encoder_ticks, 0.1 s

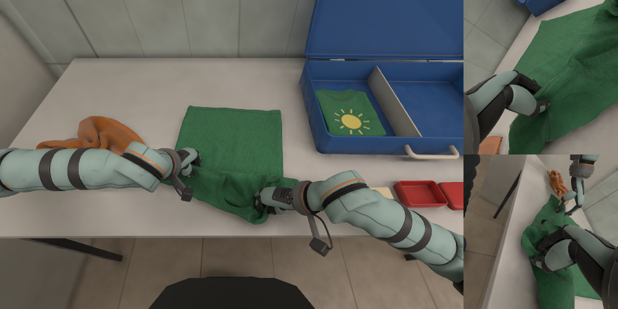R joints 29 46 -37 140 70 -87 34, 344 -85 12, 2 4 -100, 47 88 4, 1, tips 13 34 103, 18 47 105, 3 49 104. L joints 66 58 -70 131 58 -86 96, 442 103 21, 0 0 -100, -93 37 0, 1, tips 14 -36 103, 19 -49 105, 4 -49 105. Torso joints 174. Base. Head 0 44. Camera 184 0 497, 55 0 -83, 0 -100 0
2378,2577,1630,3642,2850,1061,2432,1,13,34,103,18,47,105,3,49,104,2799,2711,1256,3544,2706,1069,3144,1,14,-36,103,19,-49,105,4,-49,105,174,0,0,2048,2047,2549

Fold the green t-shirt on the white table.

2380,2578,1630,3641,2852,1060,2433,0,14,49,97,17,36,100,3,44,102,2801,2713,1257,3545,2709,1068,3144,0,15,-50,97,17,-37,100,4,-43,102,174,0,0,2048,2047,2549
